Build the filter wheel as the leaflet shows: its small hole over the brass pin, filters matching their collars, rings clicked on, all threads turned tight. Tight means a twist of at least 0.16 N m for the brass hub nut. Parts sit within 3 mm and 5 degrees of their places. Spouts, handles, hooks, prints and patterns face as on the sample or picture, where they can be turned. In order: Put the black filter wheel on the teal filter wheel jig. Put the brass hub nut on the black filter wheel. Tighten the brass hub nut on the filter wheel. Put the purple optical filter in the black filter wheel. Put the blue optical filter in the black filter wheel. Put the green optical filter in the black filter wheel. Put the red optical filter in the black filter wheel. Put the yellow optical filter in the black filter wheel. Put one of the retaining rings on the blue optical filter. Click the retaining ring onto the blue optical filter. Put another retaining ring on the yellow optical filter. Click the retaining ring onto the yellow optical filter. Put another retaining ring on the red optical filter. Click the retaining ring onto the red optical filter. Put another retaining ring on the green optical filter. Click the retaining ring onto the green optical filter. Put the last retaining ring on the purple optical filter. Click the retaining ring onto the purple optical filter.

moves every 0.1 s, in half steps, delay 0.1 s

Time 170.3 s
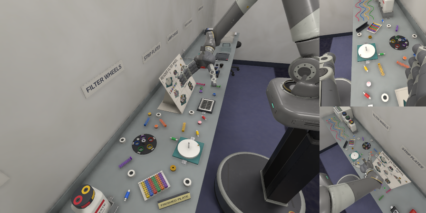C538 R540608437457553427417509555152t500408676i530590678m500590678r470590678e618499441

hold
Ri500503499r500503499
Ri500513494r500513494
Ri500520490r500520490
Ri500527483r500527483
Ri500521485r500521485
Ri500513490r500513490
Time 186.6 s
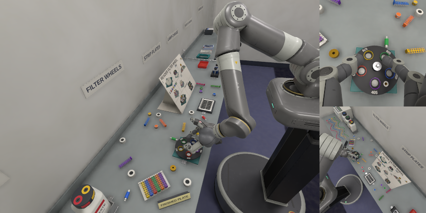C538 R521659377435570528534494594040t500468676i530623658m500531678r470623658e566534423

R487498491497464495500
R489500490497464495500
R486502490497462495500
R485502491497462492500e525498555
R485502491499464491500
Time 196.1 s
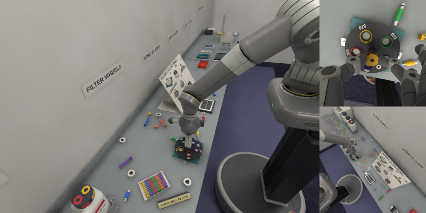C538 R523665382500600500541500591023t500475675i530594676m500521677r470594676e585525352

R500500500500598500500e510534449
R500502500500598500500
R500500500500598500500
R500500500498596501500
R500500500498596501500
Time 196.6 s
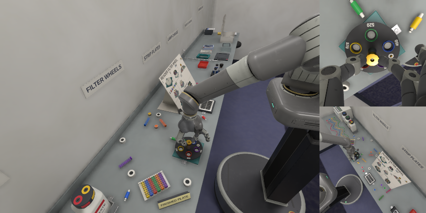C538 R523665382499600500598501520023t500475675i530594676m500521677r470594676e588534339

R500500500500598500500
R499502498500598500500
R500500500500594500500
R500500500499576498500e510540470
R500500500500554500500
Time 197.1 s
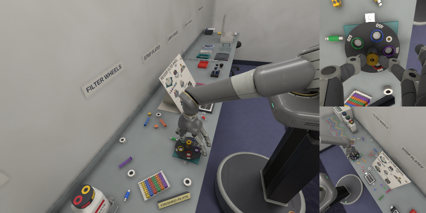C538 R523665382500600500577500437023t500475675i530594676m500521677r470594676e590546330

R500500500500528500500
hold
hold
hold
R500500500500498500500t500509498m500487496
R500500500500496500500t500501500m500499500
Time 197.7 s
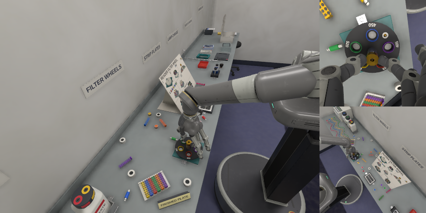C538 R523665382500600500569500428023t500475675i530594676m500521677r470594676e591548328

R500500500500496500500t500499500m500501500
R500502500500494500500t500497500m500502500
R500504500500486500500t500496500m500503500
R500506500500476500500t500495500i500509496m500506500r500509496
R500504500500462500500i500517491r500517491
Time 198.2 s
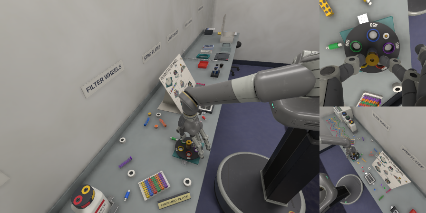C538 R523666381500600500575500434030t500471676i530595676m500525678r470595676e590547330

R499500503501448502500t500498500i500517490m500504500r500517490
R499500503501426502500i500516489r500516489
R501500502500408500500i500514489r500514489
R501500502500400500500i500511492r500511492
R501498502500398500500r500507495
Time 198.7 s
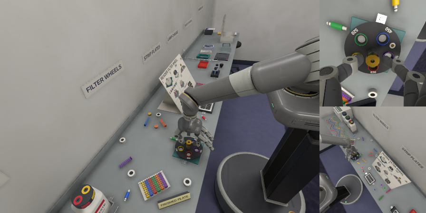C538 R523666382500600500600500497038t500468676i530620661m500530678r470619661e588537337

R500498500500396500500i500503498
R498500501500396500500
R498500501500398500500
R500498500500398500500
R500498500500398500500r500500499
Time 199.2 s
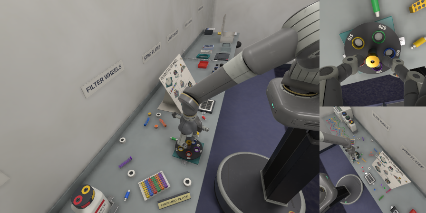C538 R523666382500600500556500583038t500468676i530624658m500530678r470624657e584526351

R501500502500398500500i500501499e492474543
R500500500500398500500r500502498
R500500500500398500500
R498498501500398500500
R500500500500398500500
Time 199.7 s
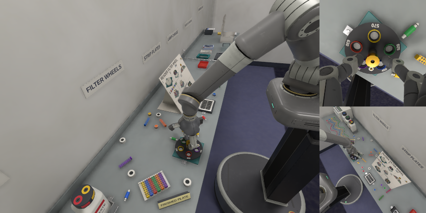C538 R522666382500600500460500592038t500468676i530623658m500530678r470622659e582520364

R500500500500398500500
R500500500500398500500
R500500500500398500500
R500498500500400500500e492490540
R500498500500400500500
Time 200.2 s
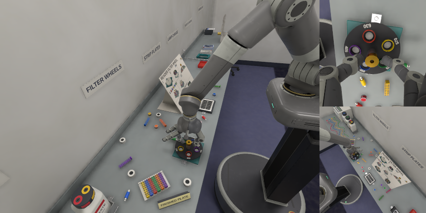C538 R522666382499600500401499515038t500468676i530623658m500530678r470623659e580516376

R502500499500398500500
R500500500500398500500
R500500500500398500500
R502500499500398500500
R503500501500398500500e496500535
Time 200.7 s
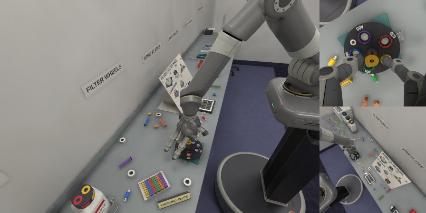C538 R522666381499600500434499425038t500468676i530623658m500530678r470623658e578515389

R501500502500398500500
R500500500500398500500
R500500500500398500500
R501500502500398500500
R503500501500398500500
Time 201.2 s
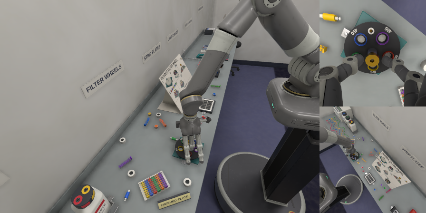C538 R523666381500600499528500404038t500468676i530623658m500530678r470623658e576515400

R500500500500398500500
R500500500500398500500
R501500502501400502500e498506530
R501500502501398502500
R500500500500402500500
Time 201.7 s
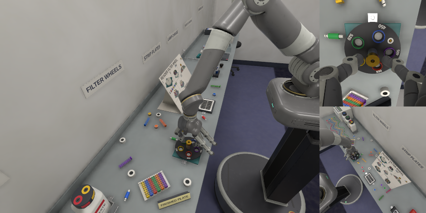C538 R523666382499600500596501471038t500468676i530623658m500530678r470623658e575517410

R500500500500420500500
R501500502500444500500t500504500m500496500r500502498
R500500500500474500500t500505500
Rt500505500m500496500
R500500500t500505500m500496500r500502498
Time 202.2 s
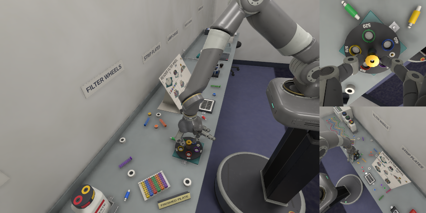C538 R523666382499600500597501526031t500472676i530623658m500527678r470622659e575519415

Rt500505500m500496500
Rt500501500m500496500
Rt500501500m500499500
Rt500507497i500499500m500490496r500501499
R500500500500502500500t500514495i500496503m500481493r500497502
R500500500500508500500t500518493i500493506m500475490r500494505
R500500500500526500500i500493505r500493505
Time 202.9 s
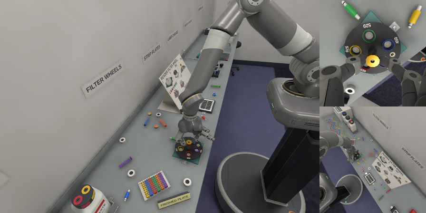C538 R523666382499600500597501524023t500475676i530617664m500522677r470617663e575519415

R500500500500548500500t500517494i500495504r500495504
R500498500500574500500i500495503r500496503
R502498499500594500500i500494504r500499501
R502500499500602500500
R500500500500604500500i500494503r500499500
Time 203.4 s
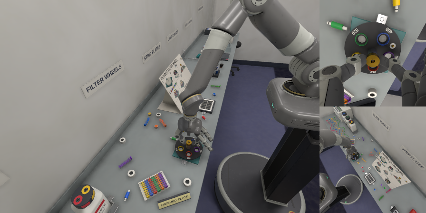C538 R523666382499600500592500460023t500476675i530608670m500522677r470609670e575517407

R500498500499606498500
R499498498500604500500i500496502r500498501
R499500498500604500500i500495503r500494503
R499498498500604500500
R499498498500604500500i500496502r500494503
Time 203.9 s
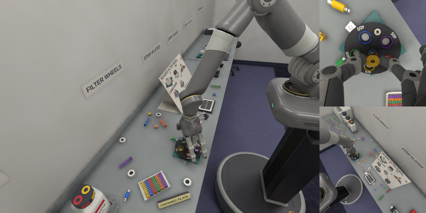C538 R523666382500600500513500401023t500476675i530600674m500522677r470604672e576515397

R499500498500604500500r500494503
R499500498500604500500
R499498498500604500500e506500454
R497500499500604500500i500499500r500497501
R497500499500604500500
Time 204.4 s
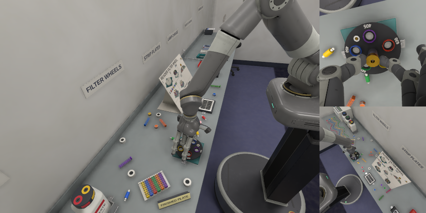C538 R523666382500600500423500437023t500476676i530597676m500522677r470597675e578515386

R497498499500604500500i500498500r500498501
R498500501500604500500
R498500501500602500500
R498500501500602500500
R498500501500604500500e510512449
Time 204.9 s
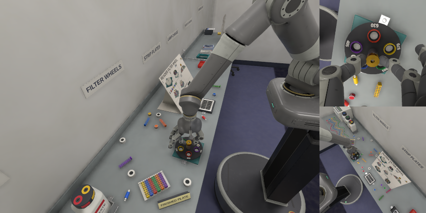C538 R523666382500600500405500532023t500476676i530595676m500522677r470595677e580517374

R498500501500604500500
R498500501500604500500
R499500503500604500500
R501500502500604500500
R501500502500604500500
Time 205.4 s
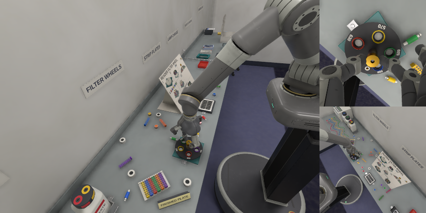C538 R523666382500600499477501597023t500476676i530595676m500522677r470595677e582521361

R501500502500606500500
R501500502500604500500
R500500500500604500500e512534443
R500500500499604498500
R500500500499604498500
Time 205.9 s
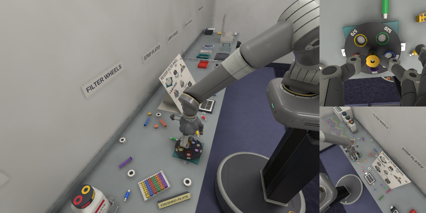C538 R523666382499600499571501570023t500476676i530595676m500522677r470595677e585529347

R500500500500604500500
R500500500502604499500
R500500500500604500500
R500500500500604500500
R502500499500600500500
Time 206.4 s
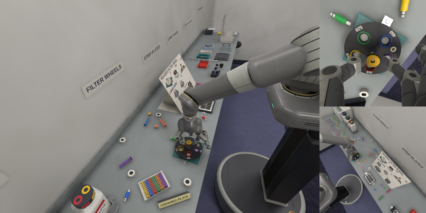C538 R523666382499600500597500476023t500476676i530595676m500522677r470595677e588541334

R500500500500582500500
R500500500500558500500
R500500500500530500500
hold
hold
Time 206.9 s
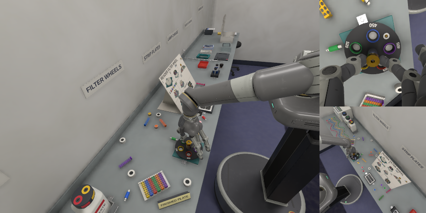C538 R523666382500600500568500427023t500476676i530595676m500522677r470595677e590546330

R502500499500496500500t500513495m500481493
R502500499500496500500t500504499m500493498
R500500500500496500500t500499500m500501500
R500500500500492500500t500498500m500502500
R500500500500474500500t500497500m500503500
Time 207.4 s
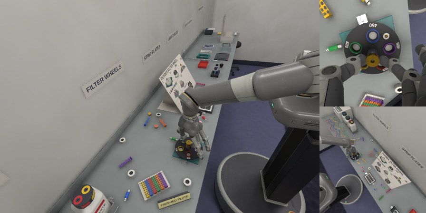C538 R523666382500600500571500430026t500474676i530595676m500524678r470595677e590546330

R500500500500454500500t500496500m500504500
R500498500500428500500t500495500i500514493m500505500r500515492
R501498502500406500500i500520489r500520488e492464529
R501500502500398500500r500520487
R501500502500396500500i500515490r500516489
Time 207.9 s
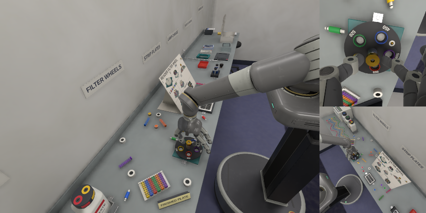C538 R523666382500600500599500487037t500469676i530610668m500529678r470610668e588537337

R498498501500398500500i500511491r500511492
R499498503500398500500i500508493r500507495
R500500500501398502500i500504496
R500500500501398502500r500501499
R500500500500398500500
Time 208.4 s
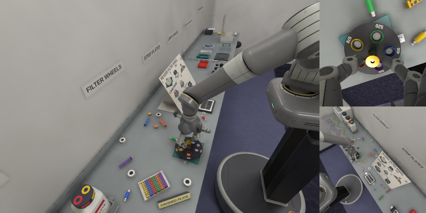C538 R523667382499600500564500577038t500468676i530620661m500529678r470623658e584527350

R498498501500398500500r500502498
R498498501500398500500
R501500502500398500500
R500500500500398500500
R500500500500398500500i500505496r500503497
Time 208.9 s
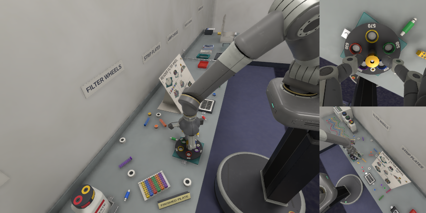C538 R522667382499600500470500595038t500468676i530621661m500529678r470623659e581520364

R500500500500398500500e491488541
R500498500500398500500
R500500500500398500500i500501499
R500500500500398500500
R500500500500398500500
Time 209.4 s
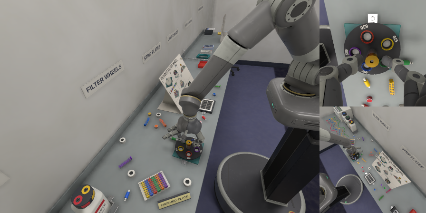C538 R522667382499600500403499526038t500468676i530625657m500529678r470622659e579516377

R502500499500398500500
R500500500500398500500
R500498500500398500500
R500498500500398500500
R502500499500398500500
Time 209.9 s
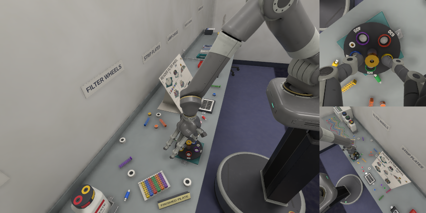C538 R522666381499600499426499432038t500468676i530625657m500529678r470622659e577515389

R502500499500398500500e496502531
R501500502500398500500
R501500502500398500500
R501500502501398502500
R500500500501398502500
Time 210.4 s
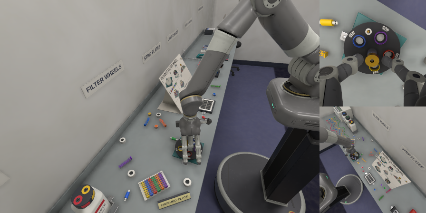C538 R523666382500600499518499402038t500468676i530625657m500529678r470622659e576516399

R502500499500400500500
R500500500500398500500
R501500502500398500500
R501500502500398500500
R501500502500402500500
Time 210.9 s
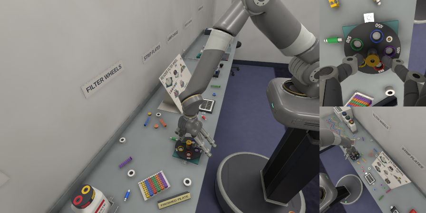C538 R523666382500600500592500462038t500468676i530625657m500529678r470622659e575518411

R500500500500420500500
R500500500500444500500t500505500m500497500r500502498
R500500500500474500500m500496500
Rt500505500m500496500
Rt500505500m500496500
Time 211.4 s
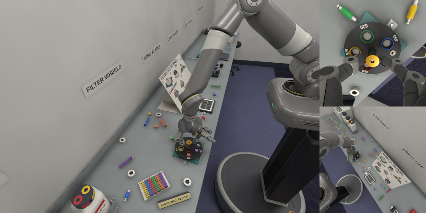C538 R523666382500600500599500516032t500472676i530625657m500527678r470622660e574520416

R500500500t500505500m500496500
Rt500500499m500496501
Rt500502499m500499500
Rt500508497i500497502m500490496r500501499
R500500500500502500500t500515495i500493506m500481492r500498502e501496490
R500500500500508500500t500519494i500493506m500475490r500494505e501496490
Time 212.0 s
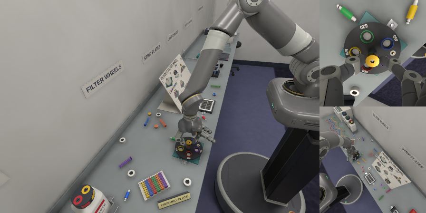C538 R523667382500600499599500515025t500474676i530623659m500522678r470621661e574520415

R500498500500526500500t500518494i500492506m500476490r500492506
R500498500500546500500i500492506r500492506
R502498499500572500500i500492506r500494505
R502498499500594500500i500492505r500493504
R502500499500602500500i500492505r500496503
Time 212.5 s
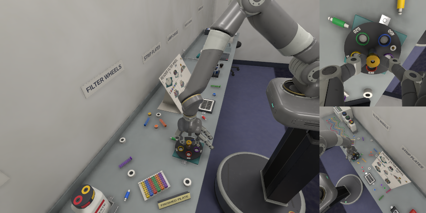C538 R523667382500600499595500469023t500476676i530611668m500522677r470611668e575518410

R502498499500602500500i500492505
R499498498500604500500i500492504
R499500498500604500500
R499498498500602500500e505494455
R499498498500602500500i500495502
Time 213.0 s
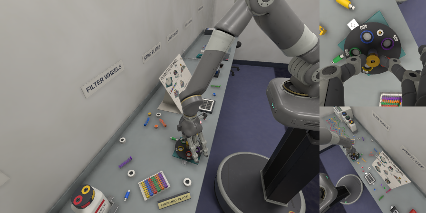C538 R523667382500600500525500403023t500476675i530599674m500522677r470607671e576516399

R499500498500602500500
R499498498500602500500
R497498499500602500500
R497500499500602500500
R497498499498602501500e506502456
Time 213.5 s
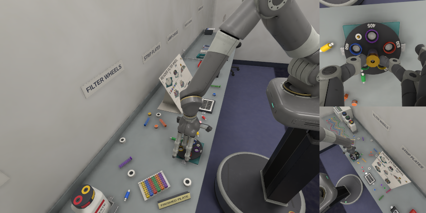C538 R523667382500600500432500427023t500476676i530595676m500522677r470607671e577515387

R497498499498602501500
R497500499500602500500
R498500501500604500500
R498498501500604500500
R498500501500602500500
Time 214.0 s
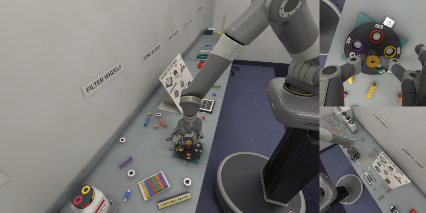C538 R523667382499600500402500518023t500476676i530595676m500522677r470607671e579517375

R498500501500602500500
R498498501500602500500
R499500503500602500500
R499500503500602500500
R499500503500602500500e512522448
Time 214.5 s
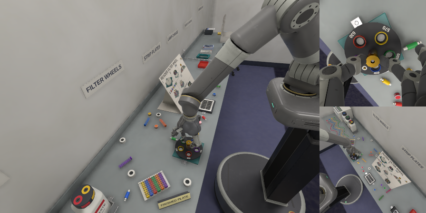C538 R523667382500600500462500592023t500476676i530595676m500522677r470607671e581520363

R501500502500604500500
R501498502500604500500
R501500502500602500500
R501500502500602500500
R501500502500602500500
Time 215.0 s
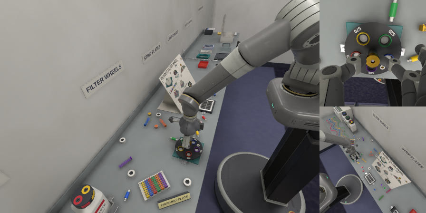C538 R523667382499600500558501582023t500476676i530595676m500522677r470607671e585528349

R501500502499602498500
R502500499499602498500
R502500499500602500500
R502500499500604500500e514546451
R502500499500604500500
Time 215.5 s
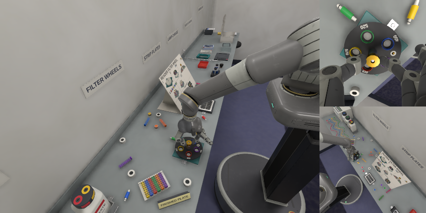C538 R523667382499600499600500495023t500476676i530595676m500522677r470607671e588539336

R500500500500598500500
R500500500500580500500
R499498498500558500500
R499498498500530500500
hold
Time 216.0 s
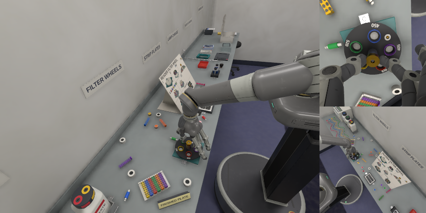C538 R523667382499600500569500428023t500476676i530595676m500522677r470607671e590547329

hold
R500498500500496500500t500513496m500481493
R500498500500494500500t500504499m500493498
R499500498500494500500t500499500m500501500
R500500500500492500500t500498500m500502500
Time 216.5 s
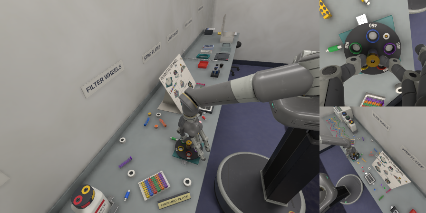C538 R523667382499600500570500429024t500475676i530595676m500523678r470607671e590547330

R502500499500474500500t500497500m500503500
R502500499500452500500t500496500m500504500
R501500502500428500500t500494499i500514493m500505500r500508494
R501500502500408500500i500520489r500507495
R499498503500398500500t500497500i500520488r500513490
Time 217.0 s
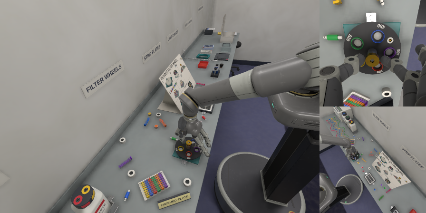C538 R523667381500600500594500467036t500469676i530602673m500528678r470610669e588540335

R501498502500396500500t500499500i500516489
R501500502500396500500i500511492r500506495
R500500500500398500500i500507494r500505495
R498498501500398500500r500505496e491468541
R498498501501398502500i500502498
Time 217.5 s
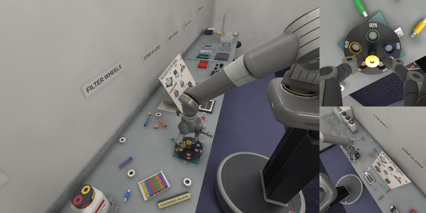C538 R523667382500600500578500562039t500467676i530623659m500530678r470621660e585529348

R500500500500398500500i500503497
R500500500500398500500
R498500501500398500500
R501500502500398500500
R500498500500398500500
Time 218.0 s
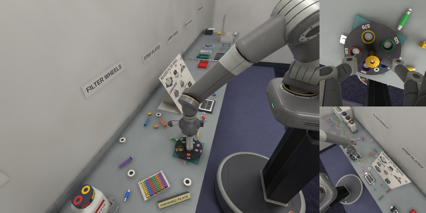C538 R522667382500600500489500599039t500467676i530622659m500530678r470625657e582521361

R500498500500398500500
R500500500500398500500
R500500500500398500500e492488543
R500500500500398500500
R500500500500398500500
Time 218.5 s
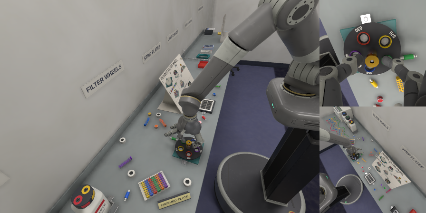C538 R522667382499600500410499545039t500467676i530622659m500530678r470625657e579517374

R500498500500398500500
R500500500500398500500
R500500500500398500500
R500500500500398500500
R502500499500398500500e495498534
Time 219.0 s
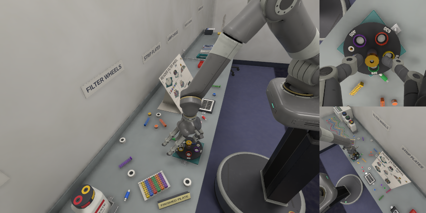C538 R522667382499600500414499448039t500467676i530622659m500530678r470625657e577515387

R502500499500398500500
R502500499500400500500
R501500502500398500500
R501500502500398500500
R500498500500398500500
